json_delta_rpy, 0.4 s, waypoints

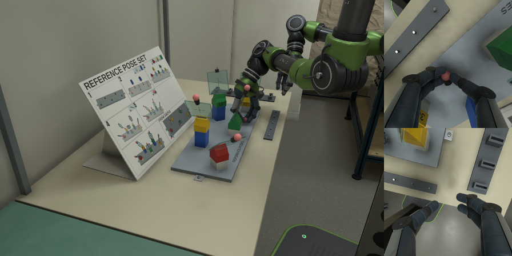R 348 -153 85, 17 8 -98, 57 -82 3, 33, tips 0 -26 145, 12 24 147, -12 25 146. L 399 68 30, -3 2 -100, 52 85 1, 6, tips 0 11 143, 12 -12 145, -12 -13 146. Base. Camera -48 1041 550, 51 -72 -47, -82 -57 0

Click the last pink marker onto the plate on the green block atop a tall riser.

{"right": {"position": {"x": -0.2, "y": -0.1, "z": 0.0}, "grip": 0.27, "thumb": {"thumb_x": 0.0, "thumb_y": 0.3, "thumb_z": -0.1}, "index": {"index_x": 0.0, "index_y": -0.3, "index_z": -0.8}, "middle": {"middle_x": 0.0, "middle_y": 0.1, "middle_z": 0.1}}, "left": {"position": {"x": 14.7, "y": -19.4, "z": 71.9}, "rotation": {"roll": -15.3, "pitch": 3.4, "yaw": 20.1}, "grip": 0.00, "thumb": {"thumb_x": 0.0, "thumb_y": -23.3, "thumb_z": -12.3}, "index": {"index_x": 0.0, "index_y": 19.9, "index_z": -9.3}, "middle": {"middle_x": 0.0, "middle_y": 23.5, "middle_z": -11.3}}}
